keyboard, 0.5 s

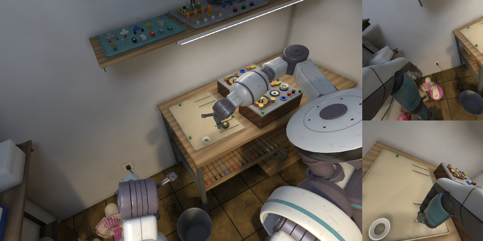R 85 876 840, 0 100 0, 5 0 100, 0, tips 21 43 153, 24 72 155, 9 55 79. L -233 652 308, 0 100 0, 69 0 -72, 119, tips 21 14 152, 30 -130 154, 6 -130 154. Base. Camera 944, -11 69 72, 99 16 0

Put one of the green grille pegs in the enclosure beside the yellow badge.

R> d48 r55 w76 q4
